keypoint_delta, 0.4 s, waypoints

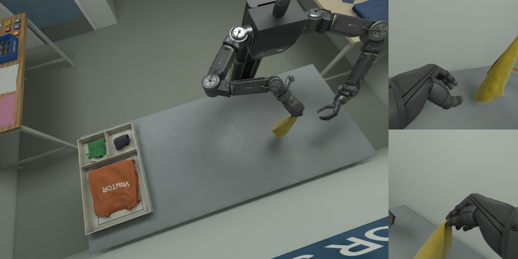R 462 807 381, 53 84 -12, 40 -38 -83, 0, tips 12 35 106, 19 43 106, 3 42 107, -11 38 102, -23 40 92. L 689 1000 454, -82 56 -11, -6 10 99, 24, tips 13 -21 104, 18 -58 106, 3 -58 105, -10 -58 102, -23 -59 92. Base. Camera 1187, -6 93 35, 100 7 0

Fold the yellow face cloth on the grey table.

R500499499498502504502499496t502517495i498491496m501494497r500500500l500500500 L499500500500501504500500495t500500500i500499500m500500500r500500500l499500500
